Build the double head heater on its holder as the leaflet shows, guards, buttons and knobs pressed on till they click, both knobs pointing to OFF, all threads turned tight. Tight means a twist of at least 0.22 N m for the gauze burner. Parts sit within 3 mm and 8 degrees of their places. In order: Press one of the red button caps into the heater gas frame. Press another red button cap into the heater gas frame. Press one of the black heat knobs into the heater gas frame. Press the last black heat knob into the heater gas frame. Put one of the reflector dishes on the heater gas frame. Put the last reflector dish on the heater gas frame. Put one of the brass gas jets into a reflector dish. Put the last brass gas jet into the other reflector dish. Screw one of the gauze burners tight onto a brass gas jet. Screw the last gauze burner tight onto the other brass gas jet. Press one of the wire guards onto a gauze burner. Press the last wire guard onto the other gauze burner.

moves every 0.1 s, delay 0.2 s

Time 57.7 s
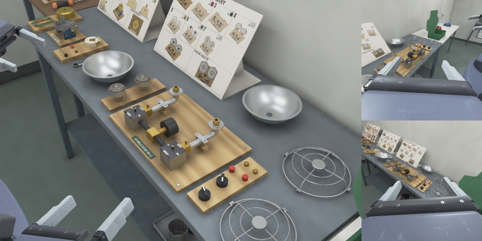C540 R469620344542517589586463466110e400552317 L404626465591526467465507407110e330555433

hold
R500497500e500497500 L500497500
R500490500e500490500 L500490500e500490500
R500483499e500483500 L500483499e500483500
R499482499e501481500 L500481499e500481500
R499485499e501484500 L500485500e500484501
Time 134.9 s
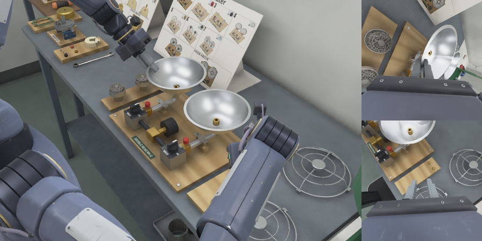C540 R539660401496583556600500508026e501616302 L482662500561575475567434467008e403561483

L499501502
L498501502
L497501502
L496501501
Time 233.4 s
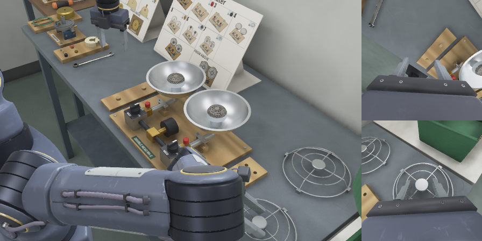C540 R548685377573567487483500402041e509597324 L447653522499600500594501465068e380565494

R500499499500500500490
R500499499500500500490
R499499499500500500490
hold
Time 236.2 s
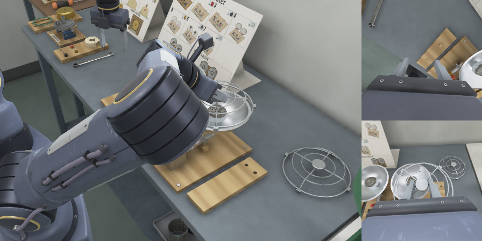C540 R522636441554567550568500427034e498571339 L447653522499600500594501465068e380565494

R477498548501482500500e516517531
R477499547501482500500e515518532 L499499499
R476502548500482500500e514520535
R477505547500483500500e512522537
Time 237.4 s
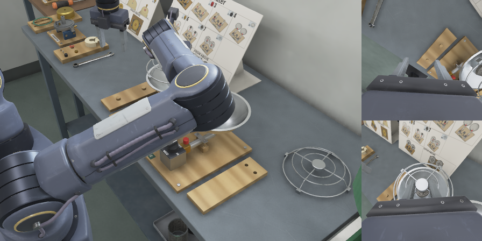C540 R498649495513567573598500482034e511596378 L447653522499600500594501465068e380565494

hold
hold
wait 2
R501499498
hold
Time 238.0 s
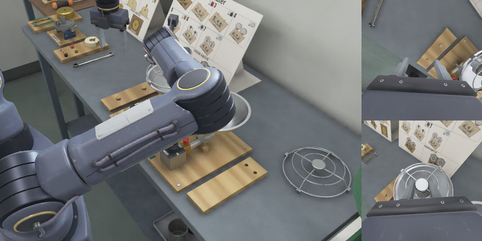C540 R498651495513567573599500483034e511597378 L447653522499600500594501465068e380565494

R500499498
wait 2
R499499499
R498499500500501499500
R498501500
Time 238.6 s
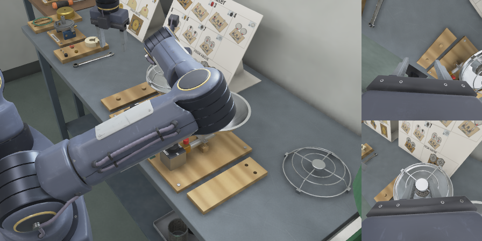C540 R498651495513567573599500483034e511597378 L447653522499600500594501465068e380565494

R499503499
R499504498
R500504498
hold
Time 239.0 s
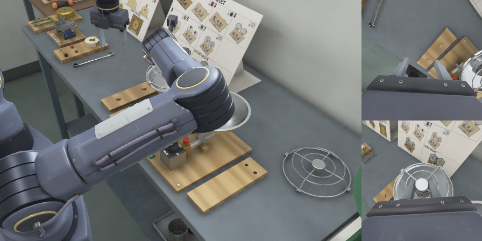C540 R498652495514567573598499482034e511597379 L447653522499600500594501465068e380565494

hold
R499499499
hold
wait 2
R500504499
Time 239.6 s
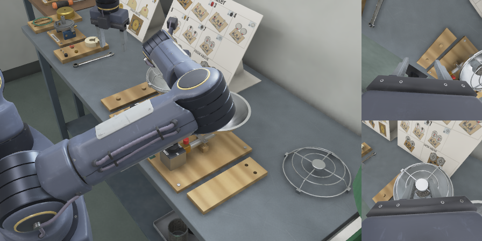C540 R498653495514567573598499482034e511597379 L447653522499600500594501465068e380565494

R500508499
R500510498
R499514498
R499515498
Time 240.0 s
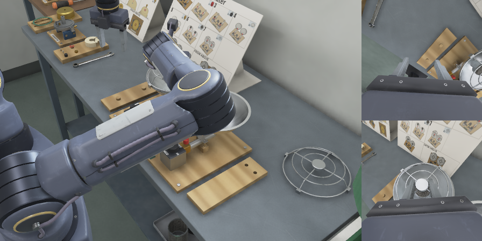C540 R498654495514566574598499482034e511598379 L447653522499600500594501465068e380565494

hold
hold
R500509498
R500505498
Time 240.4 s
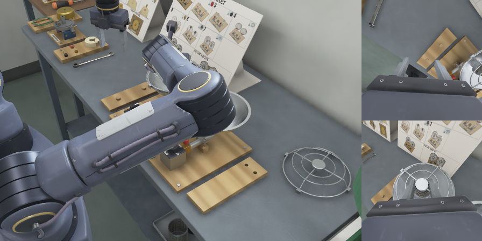C540 R498655495514565574598499482035e511599379 L447653522499600500594501465068e380565494

R499500499
R498497499
R498496500
hold
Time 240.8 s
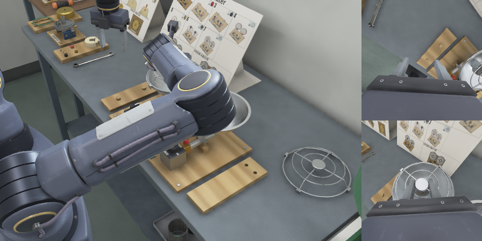C540 R498655495514567573598499482034e511598379 L447653522499600500594501465068e380565494

hold
hold
R497496500501500500520
hold
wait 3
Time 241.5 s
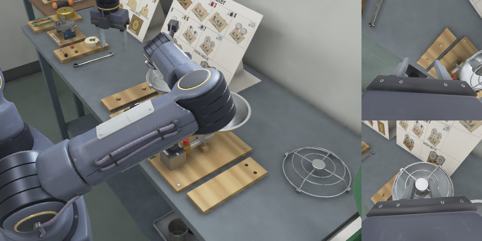C540 R498655495514568572598499482034e511598379 L447653522499600500594501465068e380565494

hold
hold
hold
R499489499
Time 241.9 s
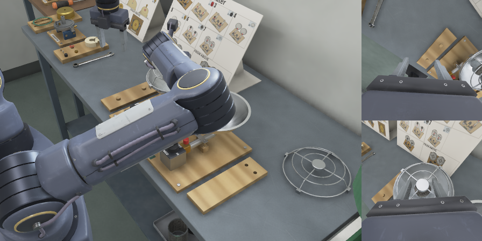C540 R498654495514567573598499482054e511597379 L447653522499600500594501465068e380565494

R500477498e499493496
R509469492500502500500
R520467485500505500500
R532476477500510500500
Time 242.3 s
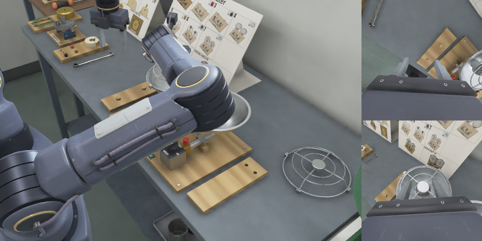C540 R499646494515567573598499481054e510594377 L447653522499600500594501465068e380565494

R542486470500515500500
R546496466500517500500e501492474
R547501466500518500500e501496477
R546505467501518500500e500496481
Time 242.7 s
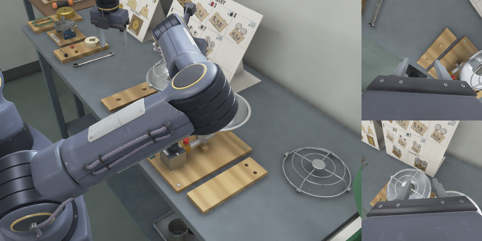C540 R519640480531567567591499458054e510588365 L447653522499600500594501465068e380565494

R545507467500518500500e500497483
R546509466500519500500e501499486
R545511466500519500500e502502488
R545512465500519499500e502504490
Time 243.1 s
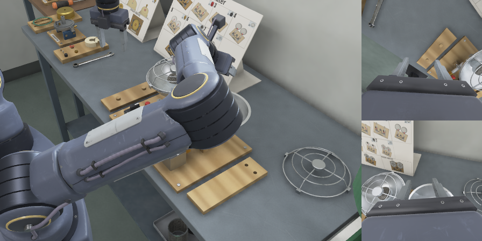C540 R536643468546567558578500438054e510586357 L447653522499600500594501465068e380565494

R545513466500519499500
R544514466500518500500
R542516467500518500500
R541517467500518500500
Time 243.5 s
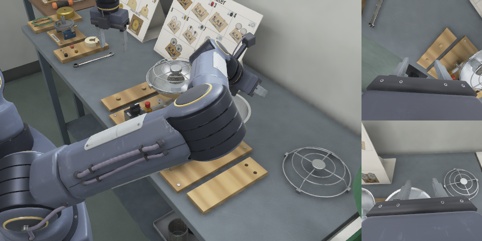C540 R556649453561567542558500418054e511588353 L447653522499600500594501465068e380565494

R542519467500519500500
R540520468500518500500e508518502
R539522468500518499500e509520503
R538526467500519499500e509522506
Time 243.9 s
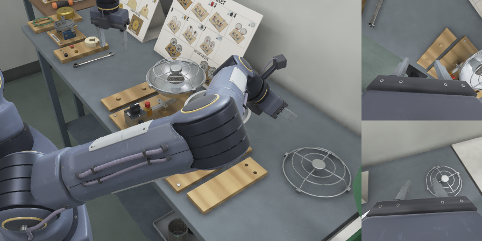C540 R575657439570568524533500406054e513593353 L447653522499600500594501465068e380565494

R535528470500518500500
R530532475500515500500
R523534480500511500500
R513531488
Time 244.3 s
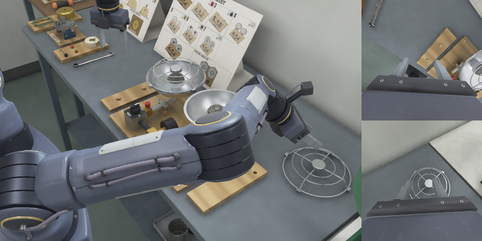C540 R590670426574568505507500400054e517603356 L447653522499600500594501465068e380565494

R505523495500502499500
R501512498
R499504499
hold
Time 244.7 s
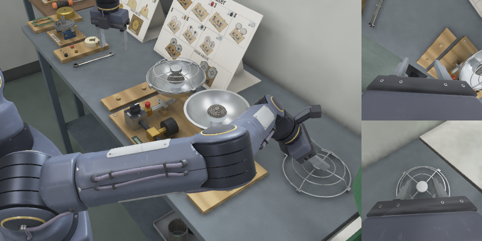C540 R594681423574567501502500400054e518610358 L447653522499600500594501465068e380565494

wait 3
R499499500
R499499501
hold
hold
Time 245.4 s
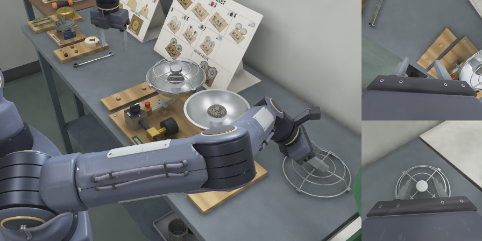C540 R594681423574567501502500400054e518610358 L447653522499600500594501465068e380565494

R499499499
hold
R499499499500500498500
R499498499501500494500
R500500499501500494500
R500505499500500496500
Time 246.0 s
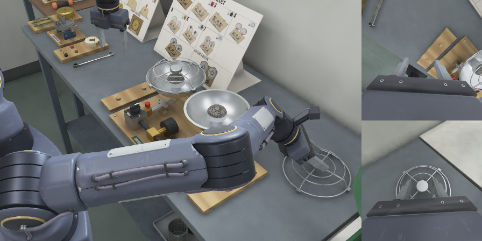C540 R594681423576565501502500400054e518610358 L447653522499600500594501465068e380565494

R499509499
R499509499500500500500
R500506499
hold
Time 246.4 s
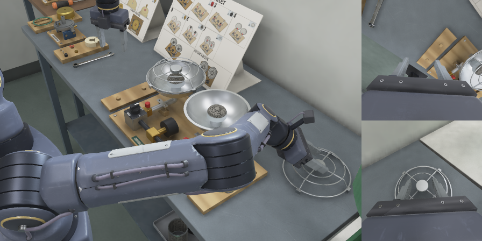C540 R594684423579562502502500400054e519612358 L447653522499600500594501465068e380565494

hold
R498499499500500500460
R499500499500500500460
R499500499500500500460
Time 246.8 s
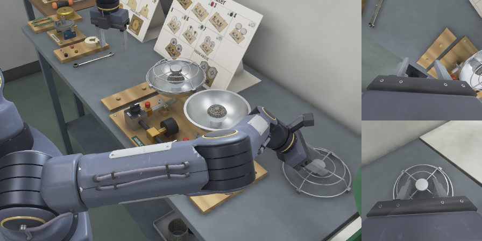C540 R594685423579562502502500400054e519613358 L447653522499600500594501465068e380565494

hold
R499499500500500500460
hold
hold
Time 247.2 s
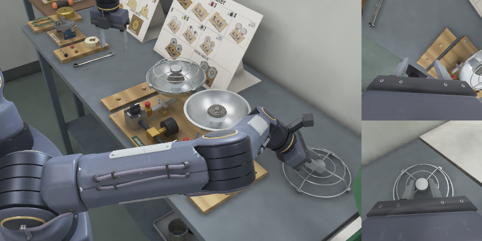C540 R594685423579562502502500400034e519613358 L447653522499600500594501465068e380565494

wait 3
R500489499
R501479499500499500500
R499468500500495500500
R495463502500491500500
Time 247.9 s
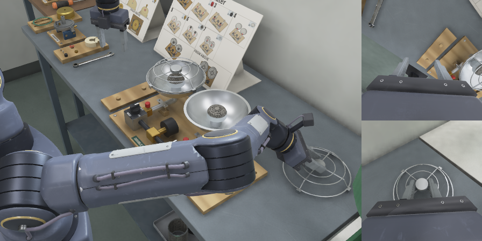C540 R595681423579562502503500400034e518610358 L447653522499600500594501465068e380565494

R489462506500487500500
R482468510500484500500
R478471511500482500500
R476474511500483500500e492483481
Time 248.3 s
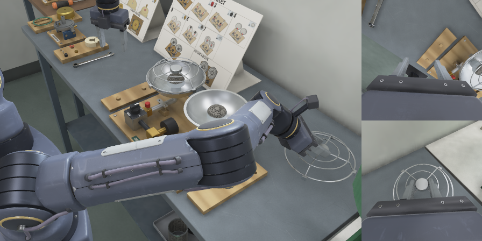C540 R590666425577562516521500402034e515599350 L447653522499600500594501465068e380565494

R474475513501483500500
R472476514501482500500
R471478513500482500500
R470480514500483500500
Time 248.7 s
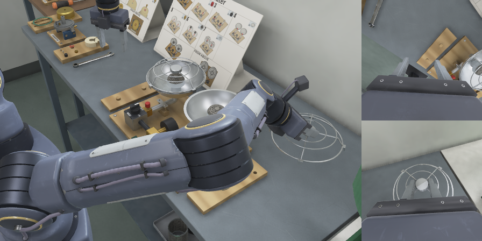C540 R581656430571562534543500410034e511590342 L447653522499600500594501465068e380565494

R469481514500483500500
R468483514500483500500
R467484514500482500500
R466486514500482501500e494493492
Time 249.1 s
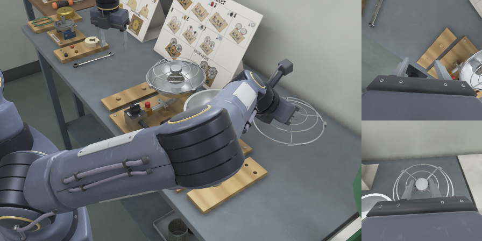C540 R568648437560562551565500424034e506583338 L447653522499600500594501465068e380565494

R465487514500482501500e496498492
R465489514500482500500e499502493
R464492514500482500500e503507493
R464494515500483500500e507513494
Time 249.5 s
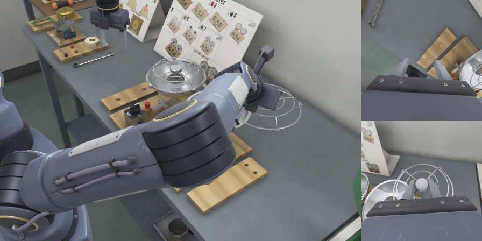C540 R553642443544562565583500444034e504581334 L447653522499600500594501465068e380565494

R462498515500482500500
R462503514500482500500
R465511513500484500500
R470519511500488500500
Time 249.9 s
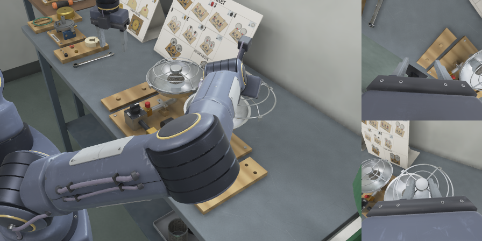C540 R537641450525562574595500468034e507587332 L447653522499600500594501465068e380565494

R480521507500493500500
R490520502500497500500
R497512499
R499504499
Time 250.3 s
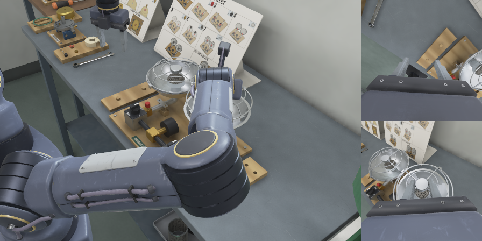C540 R526650454513562577599500483034e511593334 L447653522499600500594501465068e380565494

R500500499500500500500
hold
hold
R499500500
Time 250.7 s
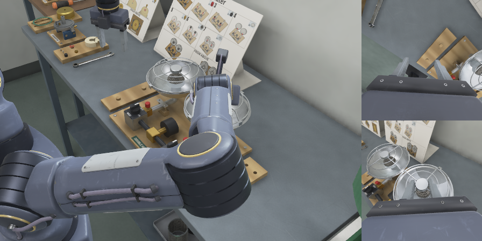C540 R526651454513562577599500483034e511593334 L447653522499600500594501465068e380565494

R499502500501500499500
R499504499
R499504499
hold
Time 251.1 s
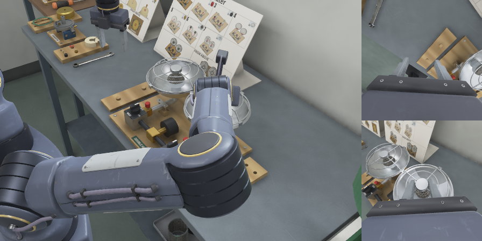C540 R526652454513561578599499483034e511593334 L447653522499600500594501465068e380565494

hold
hold
R499504499
R499508499
R499510500
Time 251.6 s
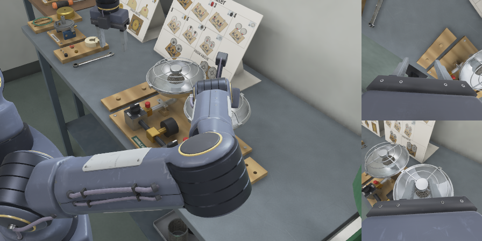C540 R526654454514561578599499483034e511594335 L447653522499600500594501465068e380565494

R499514499
hold
R499513499
hold
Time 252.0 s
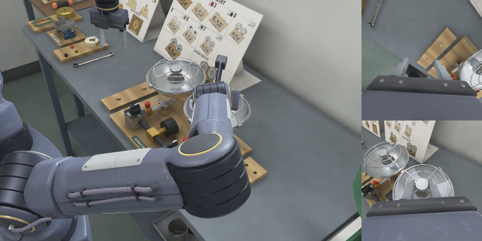C540 R526655454514559579599499483035e511594335 L447653522499600500594501465068e380565494

hold
R498507499
R498504499
R498500499
R498498500
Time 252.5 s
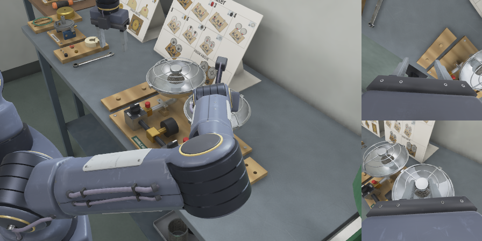C540 R527655454514560579599499483034e511594335 L447653522499600500594501465068e380565494

R498497500
hold
hold
R498497500500499500520
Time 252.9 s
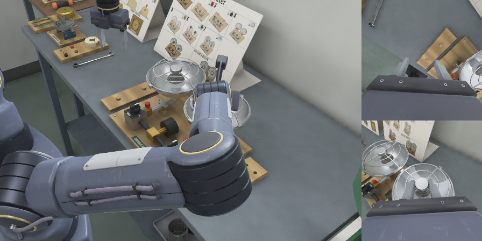C540 R527655454514562578599499483034e511594335 L447653522499600500594501465068e380565494

hold
hold
hold
R499500498500500500500
hold
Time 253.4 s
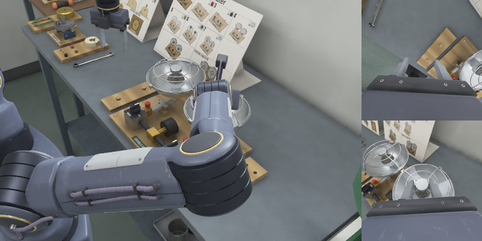C540 R526654455513562578599499484053e511594335 L447653522499600500594501465068e380565494

hold
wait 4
R499501499
hold
hold
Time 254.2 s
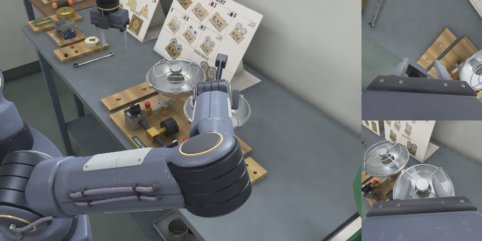C540 R526654454513561578599499484054e511594335 L447653522499600500594501465068e380565494

hold
R499491499
R499481497
R497473490
R495470482
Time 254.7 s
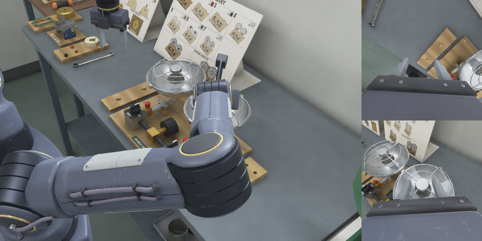C540 R526652454513562578599500484054e510593334 L447653522499600500594501465068e380565494

R492473470
R489479460
R489484458
R490487462
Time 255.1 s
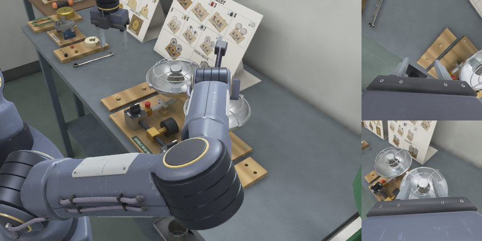C540 R524640444513562578599499484054e503588321 L447653522499600500594501465068e380565494

R492490471
R494492479
R496495489
R498498496
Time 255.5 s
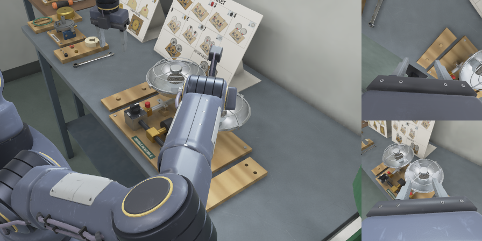C540 R520635429514562578599499484054e495588307 L447653522499600500594501465068e380565494

hold
hold
hold
hold
